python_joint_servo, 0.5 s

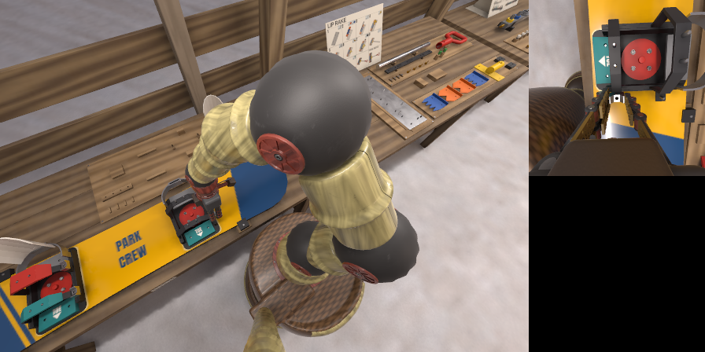R joints -21 -14 42 121 12 28 -75, 349 154 104, 1 11 -99, 100 -8 0, 29. Torso joints 220. Base. Camera 26 154 865, 38 -28 -88, -59 -81 0
arm.servo_j([-0.371, -0.237, 0.739, 2.109, 0.212, 0.486, -1.308])
arm.gripper.move(0.029)
torso.move(0.220)
base.move(0.000, 0.000, 0.000)

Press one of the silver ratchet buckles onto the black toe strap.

arm.servo_j([-0.378, -0.218, 0.759, 2.101, 0.213, 0.453, -1.307])
arm.gripper.move(0.000)
